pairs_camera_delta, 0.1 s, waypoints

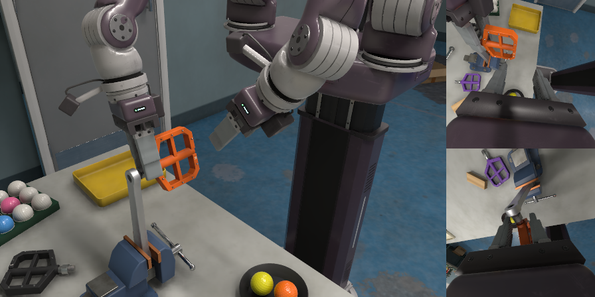R -124 31 649, 19 92 34, -47 -21 85, 38. L 16 -25 636, -45 42 78, 72 -35 60, 55. Base. Camera 614, 1 -86 -51

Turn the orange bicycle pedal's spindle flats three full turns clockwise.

R: position x=-1 y=+0 z=-1 rotation rx=+2.2 ry=-1.4 rz=+2.3 grip=-38 | L: position x=+0 y=+0 z=+0 rotation rx=+0.3 ry=+0.3 rz=+0.2 | base forward=+0 left=+0 turn_left=+0.0
